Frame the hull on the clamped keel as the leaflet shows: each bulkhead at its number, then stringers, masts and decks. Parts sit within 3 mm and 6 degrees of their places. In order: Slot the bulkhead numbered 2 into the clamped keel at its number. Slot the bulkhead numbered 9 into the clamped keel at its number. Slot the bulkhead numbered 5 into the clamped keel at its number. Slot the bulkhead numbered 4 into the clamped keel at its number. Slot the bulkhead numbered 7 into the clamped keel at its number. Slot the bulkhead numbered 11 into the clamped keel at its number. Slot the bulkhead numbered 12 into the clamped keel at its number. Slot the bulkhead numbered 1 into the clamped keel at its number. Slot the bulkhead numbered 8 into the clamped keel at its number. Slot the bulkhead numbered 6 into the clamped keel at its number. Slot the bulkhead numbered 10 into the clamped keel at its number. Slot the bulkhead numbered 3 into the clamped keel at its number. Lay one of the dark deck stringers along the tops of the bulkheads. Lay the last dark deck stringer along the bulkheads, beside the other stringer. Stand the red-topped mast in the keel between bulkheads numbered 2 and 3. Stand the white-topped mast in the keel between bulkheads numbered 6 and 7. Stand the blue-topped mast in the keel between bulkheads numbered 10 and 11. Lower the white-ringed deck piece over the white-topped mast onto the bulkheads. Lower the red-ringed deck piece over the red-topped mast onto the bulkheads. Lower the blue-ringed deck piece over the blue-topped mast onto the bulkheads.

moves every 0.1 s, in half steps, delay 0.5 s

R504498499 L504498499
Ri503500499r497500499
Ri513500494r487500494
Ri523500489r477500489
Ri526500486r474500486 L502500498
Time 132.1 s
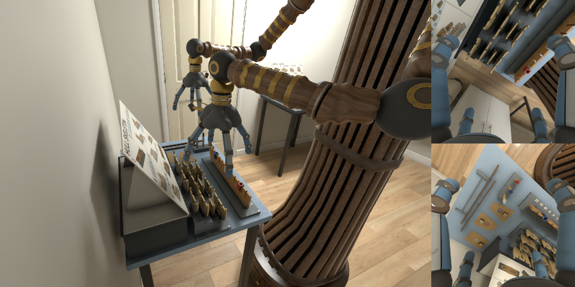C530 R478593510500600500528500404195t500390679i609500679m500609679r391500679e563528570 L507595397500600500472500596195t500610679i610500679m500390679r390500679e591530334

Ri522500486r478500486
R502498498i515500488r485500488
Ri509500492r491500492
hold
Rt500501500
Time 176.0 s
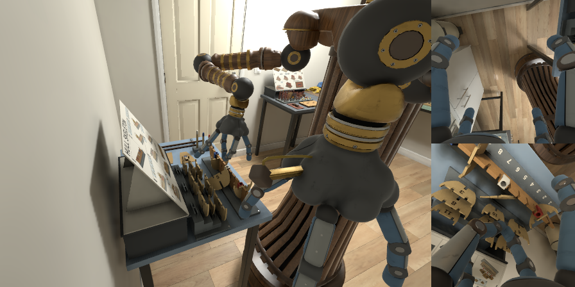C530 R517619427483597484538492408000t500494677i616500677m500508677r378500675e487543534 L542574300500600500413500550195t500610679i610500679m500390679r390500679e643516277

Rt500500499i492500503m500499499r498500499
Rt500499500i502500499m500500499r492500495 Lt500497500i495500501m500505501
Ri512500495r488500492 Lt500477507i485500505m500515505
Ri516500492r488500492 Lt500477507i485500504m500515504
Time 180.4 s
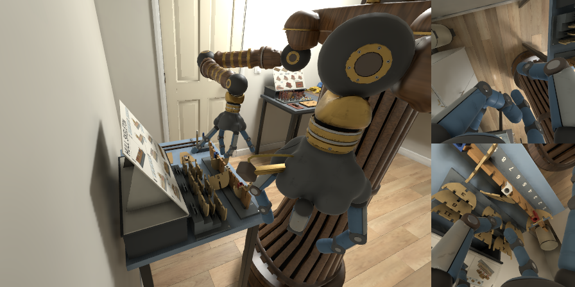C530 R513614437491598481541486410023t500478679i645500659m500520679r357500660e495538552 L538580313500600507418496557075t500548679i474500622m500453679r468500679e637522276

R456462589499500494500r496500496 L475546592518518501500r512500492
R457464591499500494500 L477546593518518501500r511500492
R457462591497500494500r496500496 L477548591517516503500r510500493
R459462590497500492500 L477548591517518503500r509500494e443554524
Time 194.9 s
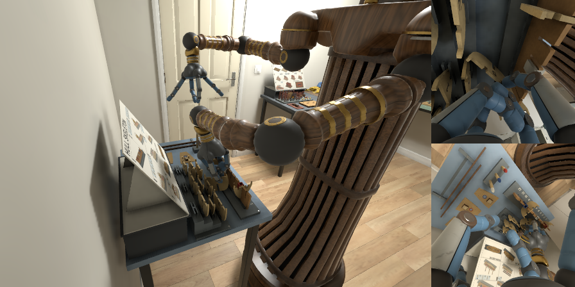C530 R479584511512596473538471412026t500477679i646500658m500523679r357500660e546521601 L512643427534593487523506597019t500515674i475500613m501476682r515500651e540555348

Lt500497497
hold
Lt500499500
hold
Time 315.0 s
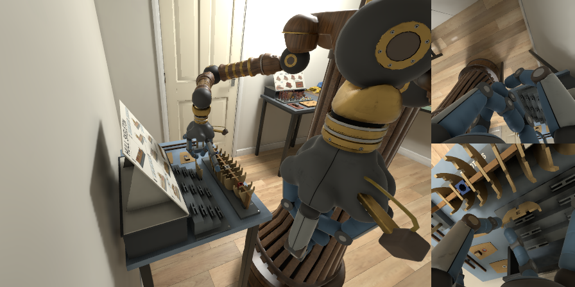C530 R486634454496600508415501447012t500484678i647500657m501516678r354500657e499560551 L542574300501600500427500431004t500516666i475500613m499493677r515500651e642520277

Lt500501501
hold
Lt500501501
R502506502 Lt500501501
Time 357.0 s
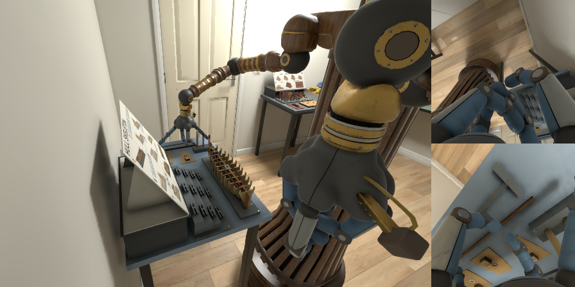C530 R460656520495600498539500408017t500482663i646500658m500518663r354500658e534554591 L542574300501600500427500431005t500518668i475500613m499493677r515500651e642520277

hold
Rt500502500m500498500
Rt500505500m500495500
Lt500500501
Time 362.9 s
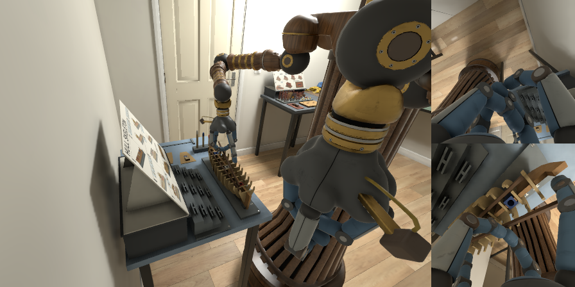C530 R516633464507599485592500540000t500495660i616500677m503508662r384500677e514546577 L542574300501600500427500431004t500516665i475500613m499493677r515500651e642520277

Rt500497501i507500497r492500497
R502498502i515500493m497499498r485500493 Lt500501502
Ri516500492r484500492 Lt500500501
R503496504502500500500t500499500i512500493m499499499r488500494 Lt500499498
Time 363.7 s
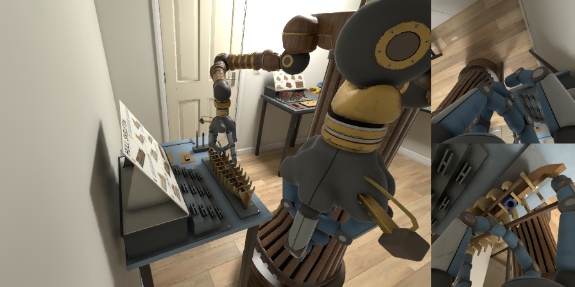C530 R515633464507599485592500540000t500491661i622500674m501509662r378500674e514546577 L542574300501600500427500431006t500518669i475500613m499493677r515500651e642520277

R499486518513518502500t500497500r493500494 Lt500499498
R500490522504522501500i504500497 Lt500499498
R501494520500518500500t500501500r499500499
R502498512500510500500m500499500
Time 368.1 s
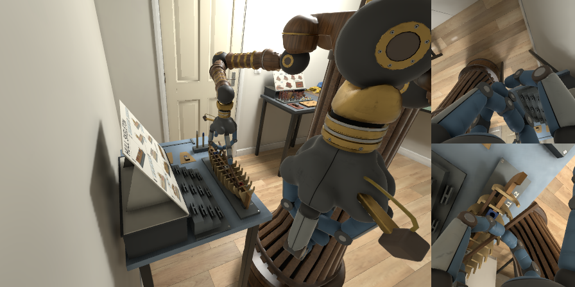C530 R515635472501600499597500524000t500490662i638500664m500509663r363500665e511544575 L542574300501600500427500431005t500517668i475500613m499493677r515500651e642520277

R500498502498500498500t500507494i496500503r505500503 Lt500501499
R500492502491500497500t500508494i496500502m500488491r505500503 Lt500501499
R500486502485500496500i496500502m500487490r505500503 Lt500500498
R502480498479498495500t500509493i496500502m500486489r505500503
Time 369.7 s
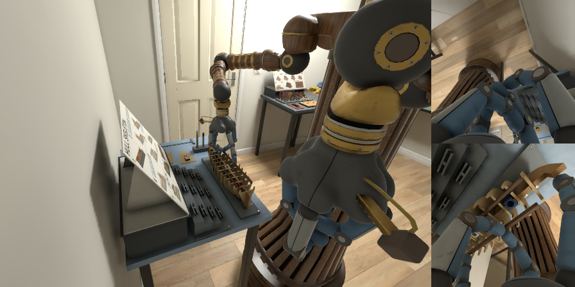C530 R515633464507599485592499539000t500491663i617500676m500509663r382500676e514545578 L542574300501600500427500431003t500515665i475500613m499493677r515500651e642520277

R500498500
Lt500501501
Lt500501502
hold
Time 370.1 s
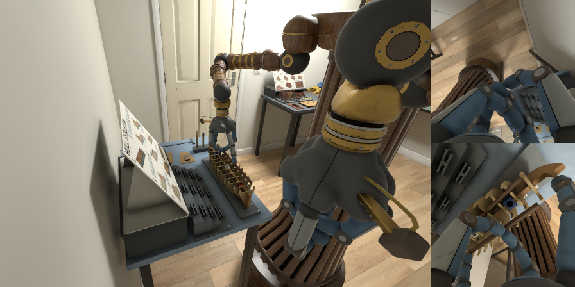C530 R515633464507599485592499539000t500491663i616500677m500509663r384500677e514545578 L542574300501600500427500431004t500516666i475500613m499493677r515500651e642520277

R502500502 Lt500501502
R503508504498498500500
R503518506496498499500 Lt500499498
R503520504 Lt500500498
R503518504498500498500
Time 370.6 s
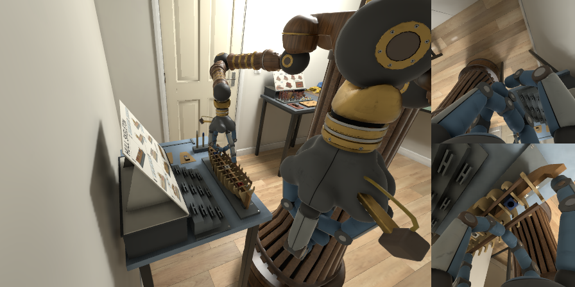C530 R515633464507599485592500539000t500491663i616500677m500509663r384500677e514545577 L542574300501600500427500431005t500517668i475500613m499493677r515500651e642520277

R502510502 Lt500499498
hold
Lt500498498
hold
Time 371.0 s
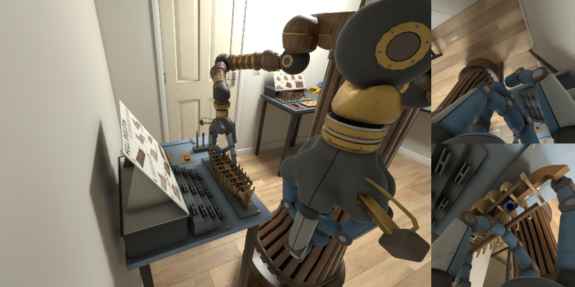C530 R515636464508598483592500540000t500491663i616500677m500509663r384500677e516547579 L542574300501600500427500431005t500517668i475500613m499493677r515500651e642520277

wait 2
R500502502
R501506504
R501508506 Lt500501500
R499508506502500502500 Lt500501501
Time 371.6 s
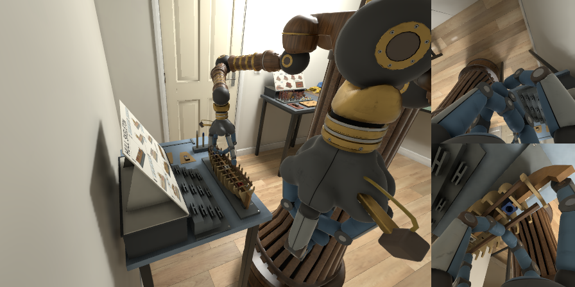C530 R515637464508598483592499540000t500491663i616500677m500509663r384500677e516548579 L542574300501600500427500431003t500516665i475500613m499493677r515500651e642520277

R501510504505500503500
R502510500507500503500
R502504500505500503500 Lt500500501
R500500500
Lt500501501
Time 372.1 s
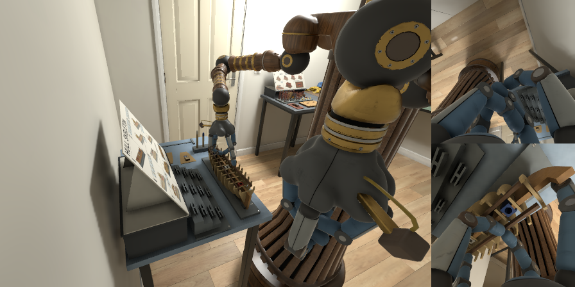C530 R515639465508598483592499540000t500491663i616500677m500509663r384500677e516549579 L542574300501600500427500431004t500516665i475500613m499493677r515500651e642520277

Lt500501502
hold
Lt500501502
Lt500501502
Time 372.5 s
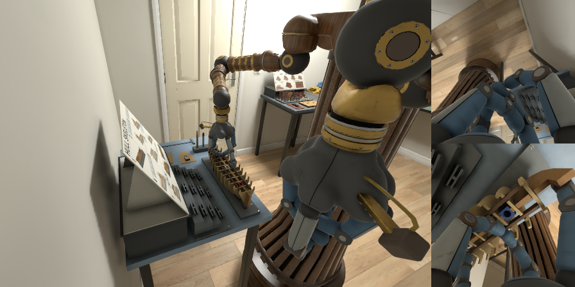C530 R515640465506599486592500540000t500491663i616500677m500509663r384500677e514549577 L542574300501600500427500431004t500516666i475500613m499493677r515500651e642520277

R504500501 Lt500500501
Lt500499498
Lt500500499
Lt500501499
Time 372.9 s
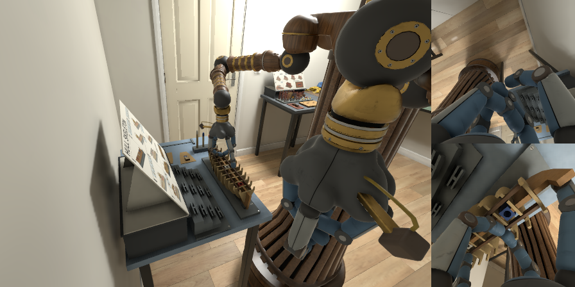C530 R515640465506599486592500540000t500491663i616500677m500509663r384500677e514549577 L542574300501600500427500431006t500518669i475500613m499493677r515500651e642520277

Lt500500498
Rt500507495m500490492
Rt500501499m500499499 Lt500498498
Rt500499500m500501500 Lt500498498
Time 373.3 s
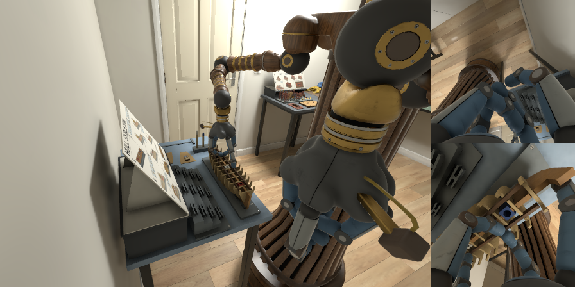C530 R515640465506599486592500540000t500491663i616500677m500509663r384500677e514549577 L542574300501600500427500431006t500518669i475500613m499493677r515500651e642520277

Rt500498500m500502500
Rt500497500m500503500
Rt500496500m500504500
Rt500492501i513500494m500506500r487500494
Rt500492501i520500489r479500489
Rt500492501i520500488r483500490
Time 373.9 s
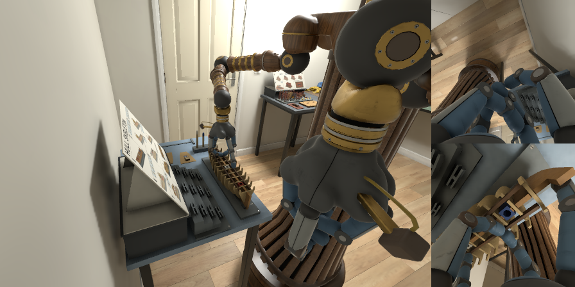C530 R515640465506599486592500540000t500490663i616500677m500510663r385500677e514549577 L542574300501600500427500431004t500516665i475500613m499493677r515500651e642520277

Ri515500489r484500489 Lt500501501
Ri512500491r488500491
R498498500500500500500t500495503i509500493r490500492 Lt500501501
R496492501 Lt500501501
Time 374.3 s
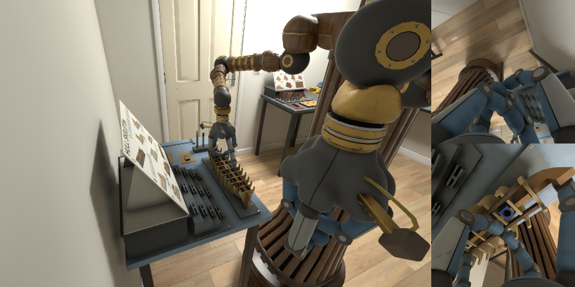C530 R515640465506599486592500540011t500485662i626500672m500515663r374500672e514549577 L542574300501600500427500431003t500515665i475500613m499493677r515500651e642520277

R496478501t500495504i502500498r498500498
R501462506500502500500t500499502r496500496 Lt500501502
R505452515500508500500t500504500
R508452525502514500500t500505499i503500497 Lt500501502
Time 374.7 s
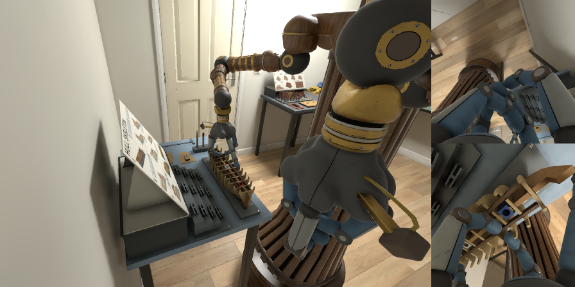C530 R516641465506599486592500540014t500483661i644500659m500517663r356500659e514549577 L542574300501600500427500431004t500516666i475500613m499493677r515500651e642520277

R510466537502520498500r497500497 Lt500501502
R508480535500520498500t500501499 Lt500501502
R505490528502516498500 Lt500500501
R503496518502510500500r497500497 Lt500499498
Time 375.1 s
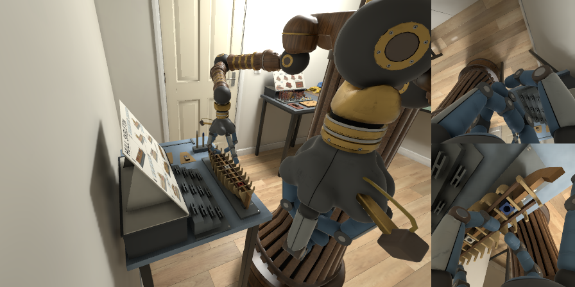C530 R515633467506599486593500537017t500480664i643500660m500517663r357500660e515545579 L542574300501600500427501431005t500517668i475500613m499493677r515500651e642520277

Lt500500498
hold
Rr497500497 Lt500499498
hold
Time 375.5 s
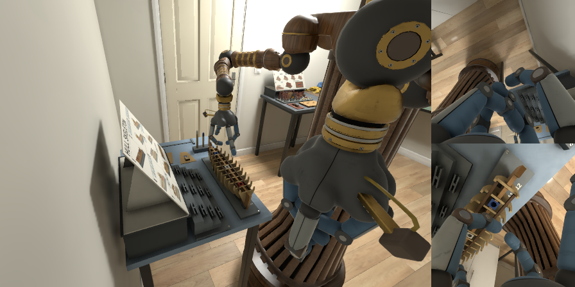C530 R517628473505599486597498524014t500483663i644500660m500517663r358500661e522541585 L542574300501600500427500431007t500519670i475500613m499493677r515500651e642520277

R502498502t500497503i502500498m500503502 Lt500498498
Rt500479513i494500504m500521513r503500502 Lt500499498
Rt500450520i482500512m500554520r514500509
Rt500428515i477500514m500575516r520500512
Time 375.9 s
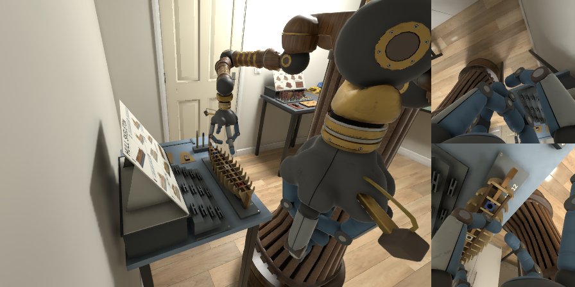C530 R517628474505599487597499522014t500483663i644500660m500517663r360500663e523541586 L542574300501600500427500431006t500518667i475500613m499493677r515500651e642520277

Rt500432504i476500512m500573503r523500511
Rt500455496i484500506r515500505
Rt500479495r508500502
hold
Rm500502499 Lt500500501
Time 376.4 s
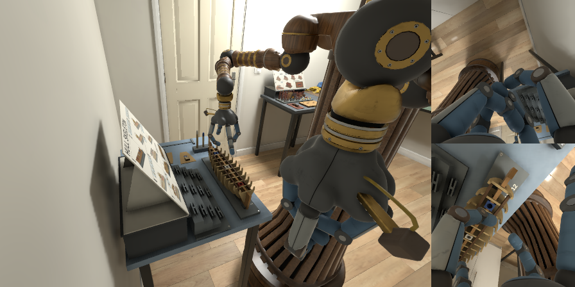C530 R517628474505599487597499522080t500449680i630500671m500549681r372500671e523541586 L542574300501600500427500431004t500516665i475500613m499493677r515500651e642520277

Rt500499500
R500494502500502500500t500509501i495500500m500495500r505500500 Lt500500501
R499486506500508498500t500513501i489500500m500490500r511500500 Lt500500501
R498484513500516498500t500511500i489500500m500489500r511500500 Lt500501501
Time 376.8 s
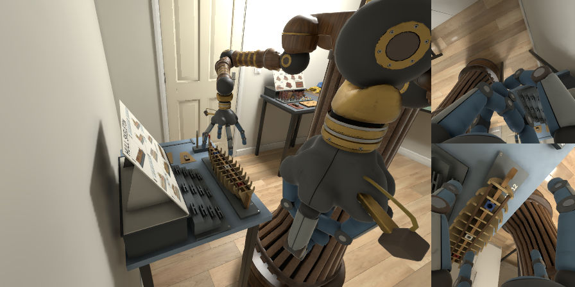C530 R517628474505599487597499522195t500392679i610500679m500609680r390500679e523541586 L542574300501600500427500431004t500516665i475500613m499493677r515500651e642520277

R495490519502526500500t500507499i490500499m500490499r511500499 Lt500501502
R492498524502532500500t500504499i490500499m500490499r511500499
R490500526502536498500t500505500i489500500m500490500r511500500 Lt500501502
R488500526502536498500t500505500i488500500m500488500r512500500 Lt500501502
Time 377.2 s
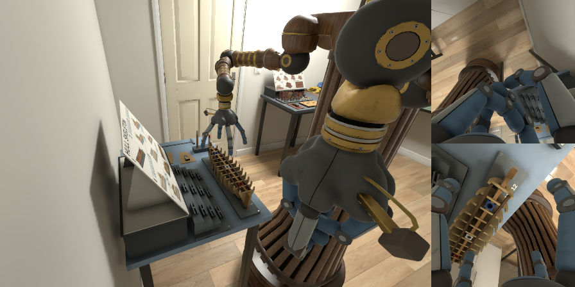C530 R517627474505599487598498521191t500395679i607500679m500606680r393500679e523540587 L542574300501600500427500431004t500516666i475500613m499493677r515500651e642520277

R488500526502536498500t500507500i488500500m500488500r513500500 Lt500501502
R490500526504536497500t500508500i488500500m500489500r512500500
R490500526504536499500t500508500i488500500m500488500r512500500 Lt500499498
R490500526502536500500t500508500i488500500m500488500r512500500 Lt500500499
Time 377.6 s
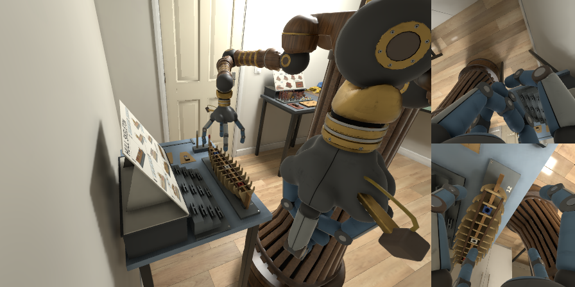C530 R515626479503599487600497500167t500406679i592500679m500592679r408500679e529541591 L542574300501600500427500431005t500517668i475500613m499493677r515500651e642520277

R490500526502536498500t500509500i488500500m500488500r512500500 Lt500500499
R490500526502536498500t500509500i488500500m500488500r512500500 Lt500500498
R490500526504536499500t500509500i488500500m500488500r512500500e516502509
R491500528504536499500t500510500i488500500m500488500r512500500e515498508 Lt500499498
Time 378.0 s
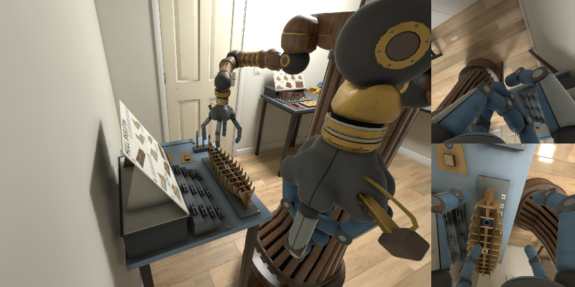C530 R512626484502599488596495472145t500414679i578500679m500579679r423500679e534542594 L542574300501600500427500431006t500518670i475500613m499493677r515500651e642520277

R490500526502536498500t500511500i488500500m500488500r512500500 Lt500498498
R490500526502536498500t500512500i488500500m500488500r512500500
R490500526504536499500t500512500i488500500m500488500r512500500
R490500526504536499500t500512500i488500500m500488500r512500500
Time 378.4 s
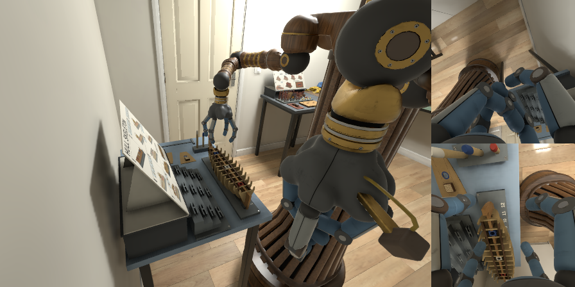C530 R509626490500599489584494447120t500425679i564500679m500565679r437500679e540544597 L542574300501600500427500431006t500518668i475500613m499493677r515500651e642520277

R490500526502536498500t500512500i488500500m500487500r512500500
R490500526502536498500t500512500i488500500m500487500r512500500
R490500526504536497500t500512500i487500500m500487500r512500500
R488500526504536499500t500512500i487500500m500487500r513500500
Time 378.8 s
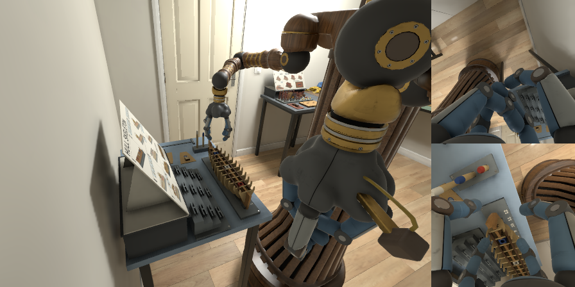C530 R507626496499600491566494425092t500439679i550500679m500550679r451500679e545545599 L542574300501600500427500431004t500516665i475500613m499493677r515500651e642519277

R488498526502536500500t500513500i488500500m500488500r512500500 Lt500501501
R490498526502536498500t500513500i494500500m500493500r506500500
R490500526502538498500t500513499i495500499m500495499r504500499 Lt500501501
R490500526504538499500t500502499i495500498m500495498r505500498 Lt500501501
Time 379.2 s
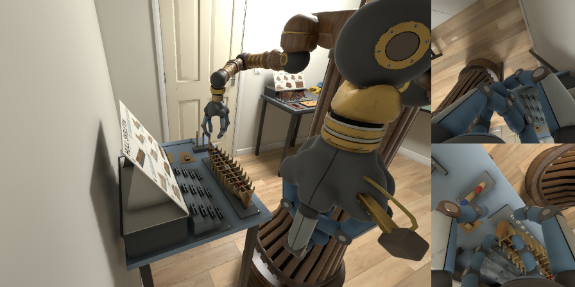C530 R505626502498600493543495410062t500454679i536500679m500536679r465500679e549546601 L542574300501600500427500431003t500516665i475500613m499493677r515500651e642519277

R490500526504536499500t500505496i487500494m500488494r512500494 Lt500501502
R490500524502536498500t500504500i499500500m500499500r501500500
R490500526502536498500t500502501m500503501 Lt500501502
R488500526504536499500t500500502e502500502 Lt500501502
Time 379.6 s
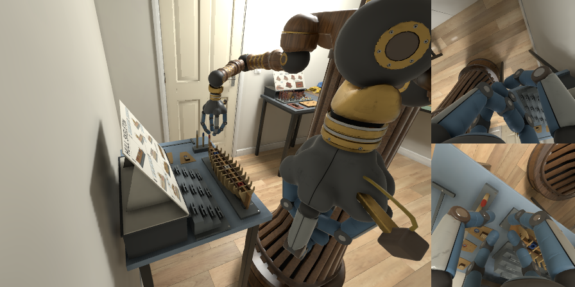C530 R502626507498600496516496401034t500470679i524500679m500524680r476500679e553548602 L542574300501600500427500431004t500516666i475500613m499493677r515500651e642519277

R490504524504534499500t500501499i498500499m500498499r502500499 Lt500501502
R493512519502528498500t500508496i488500494m500488494r512500494 Lt500500501
R496526513500516498500t500500501i501500500m500501500r499500500 Lt500499498
R499526506500506500500t500503499i496500498m500496498r504500498 Lt500500499
